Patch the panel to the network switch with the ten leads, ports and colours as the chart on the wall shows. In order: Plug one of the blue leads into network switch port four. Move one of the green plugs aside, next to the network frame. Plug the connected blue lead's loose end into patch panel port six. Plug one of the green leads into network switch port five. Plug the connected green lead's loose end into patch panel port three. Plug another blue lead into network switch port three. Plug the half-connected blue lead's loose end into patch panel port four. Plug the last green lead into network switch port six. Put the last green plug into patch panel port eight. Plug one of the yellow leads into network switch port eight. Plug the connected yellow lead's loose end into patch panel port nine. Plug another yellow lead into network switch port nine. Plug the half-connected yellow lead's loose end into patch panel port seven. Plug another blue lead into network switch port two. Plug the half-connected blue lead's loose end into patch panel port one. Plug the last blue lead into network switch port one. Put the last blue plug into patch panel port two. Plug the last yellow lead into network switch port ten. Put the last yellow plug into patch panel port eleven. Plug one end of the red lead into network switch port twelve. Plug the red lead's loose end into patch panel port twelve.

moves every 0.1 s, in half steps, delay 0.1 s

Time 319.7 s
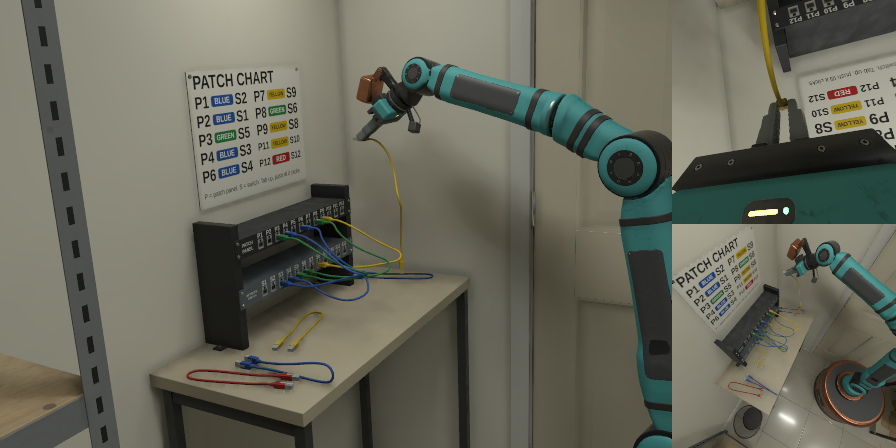C513 R515547694434563540448500415013

E382500
E401500
E435500
hold
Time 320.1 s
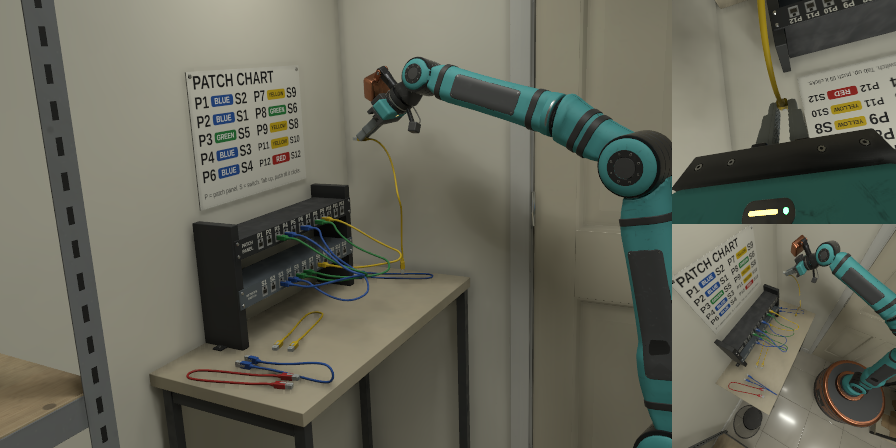C513 R515547694434563540448500415013

hold
hold
hold
hold
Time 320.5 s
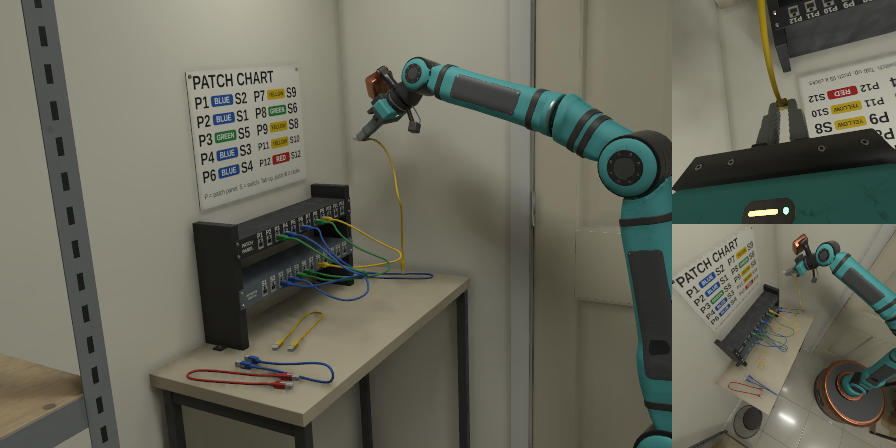C513 R515547694434563540448500415013

hold
R501522498
R502552496
R500584491
R500606480
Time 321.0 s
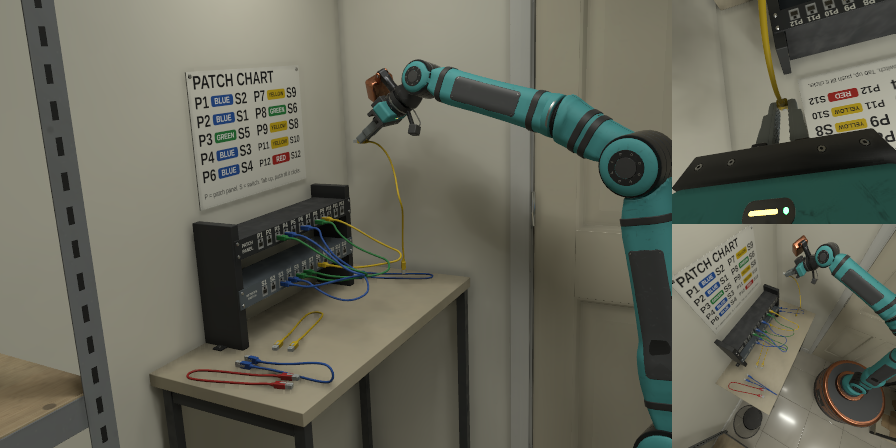C513 R515551694434563540448500415013

R498618464
R495626447499498497500
R494630438
R491636441
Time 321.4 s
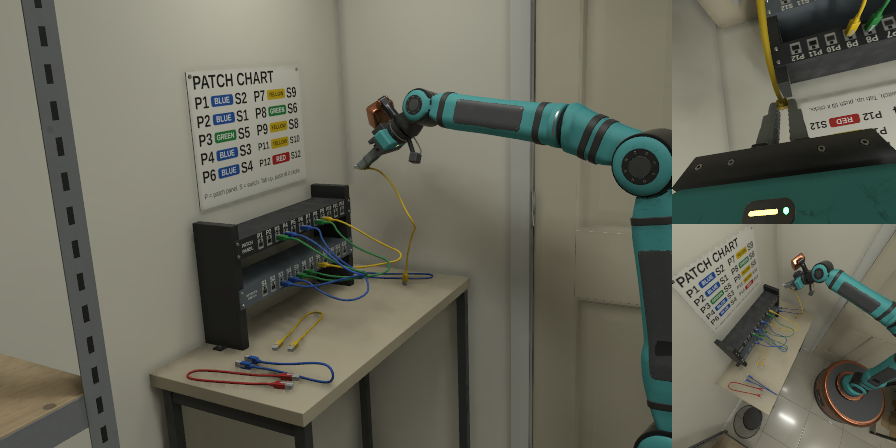C513 R514570689434563540448500414013

R490644454
R487650466500500500500
R486656478
R484654482
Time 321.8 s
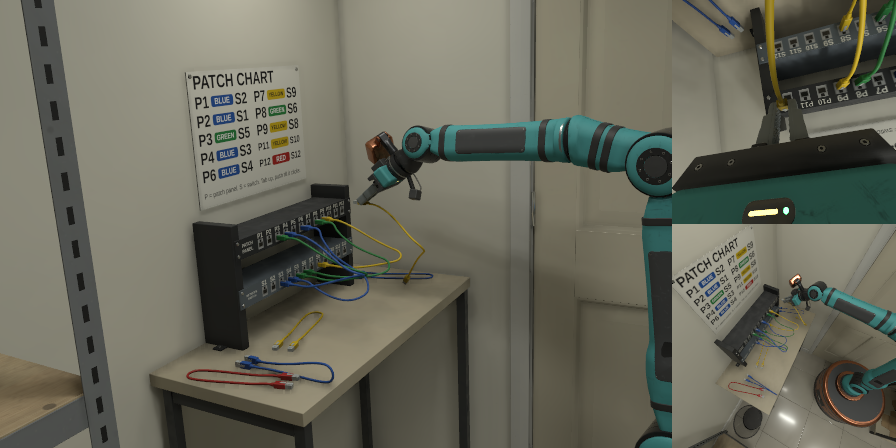C513 R512593682434563540448500414013

R474642469
R460624452
R445588427
R434554412
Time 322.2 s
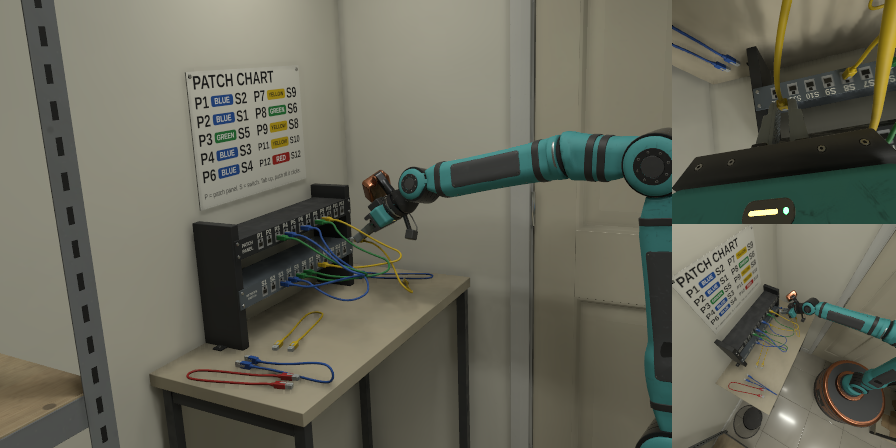C513 R507615677434563540448500414013

R430524421
R436510441
R454502466
hold
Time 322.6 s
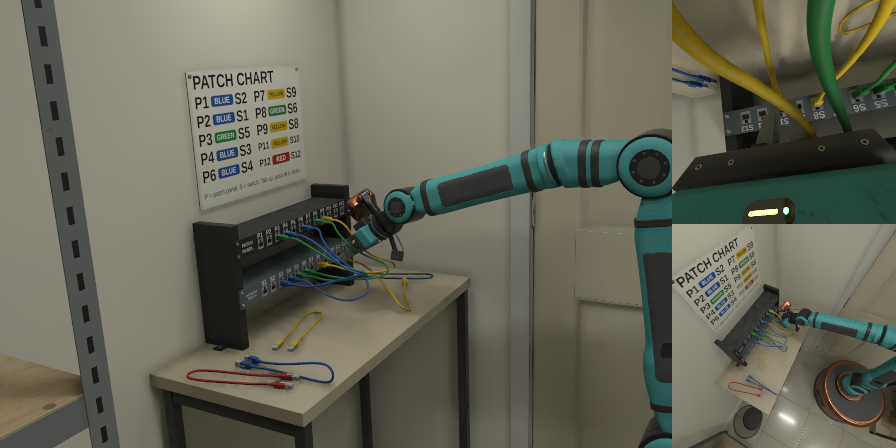C513 R497620666434564540448500414013

hold
hold
hold
hold
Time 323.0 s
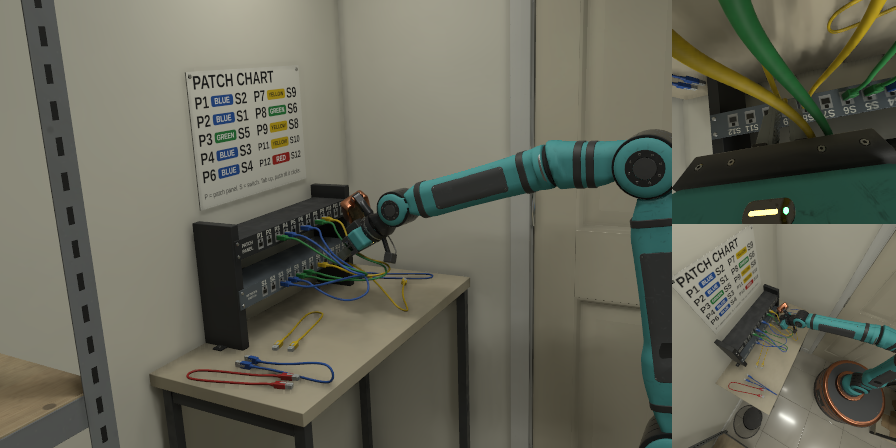C513 R495620665434563540449500414013

R500498500
R495498502
R491498505
R488498508
R488496508
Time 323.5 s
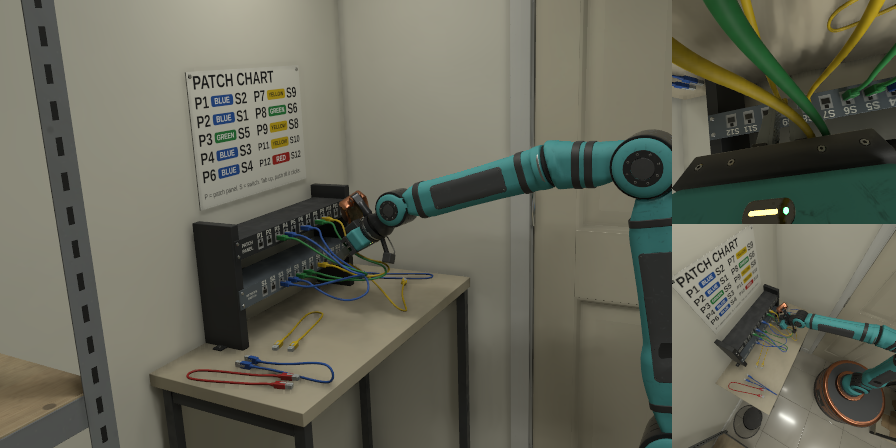C513 R493621666434563540449500414013

R488496508
R488496508
R488498508
R489498506
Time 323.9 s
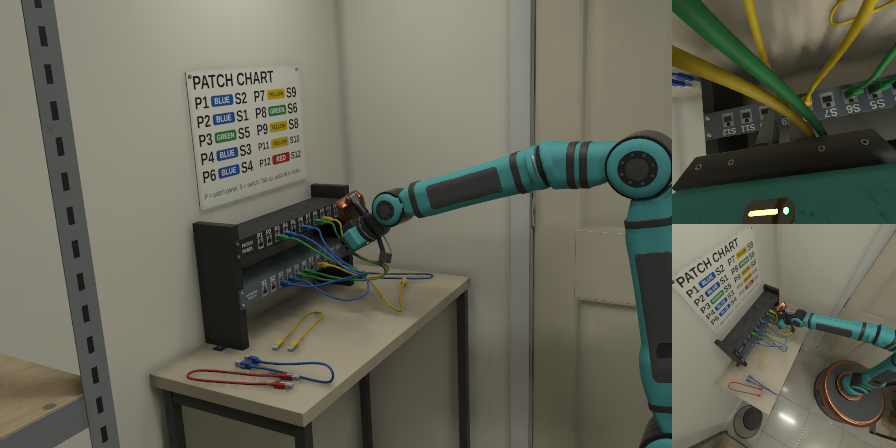C513 R492620667434564540448500414013

hold
hold
hold
R497496501
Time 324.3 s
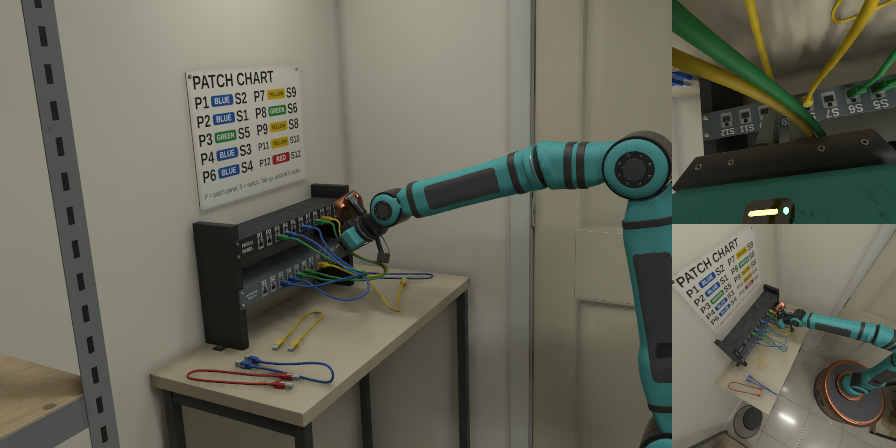C513 R491621667434563540448501414013

hold
hold
R492498503
R486498507
R483498508
